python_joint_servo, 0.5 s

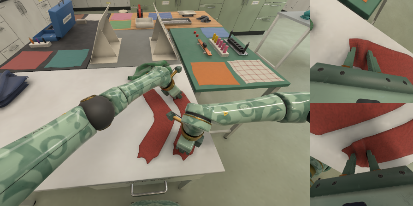R joints 84 36 -103 125 -141 96 4, 349 -116 834, 0 0 -100, 86 -50 0, 31. L joints 74 -11 -69 33 86 -58 -11, 635 -125 838, 28 -52 -81, -89 -46 -1, 32. Torso joints 299. Base. Head 0 50. Camera 158 0 1331, 64 0 -77, 0 -100 0
right.servo_j([1.466, 0.620, -1.790, 2.180, -2.466, 1.670, 0.072])
right.gripper.move(0.031)
left.servo_j([1.286, -0.195, -1.210, 0.583, 1.501, -1.007, -0.194])
left.gripper.move(0.032)
torso.move(0.299)
base.move(0.000, 0.000, 0.000)
head.move(0.001, 0.872)

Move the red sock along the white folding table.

right.servo_j([1.466, 0.632, -1.789, 2.160, -2.452, 1.657, 0.045])
right.gripper.move(0.021)
left.servo_j([1.274, -0.176, -1.227, 0.639, 1.475, -1.008, -0.144])
left.gripper.move(0.021)
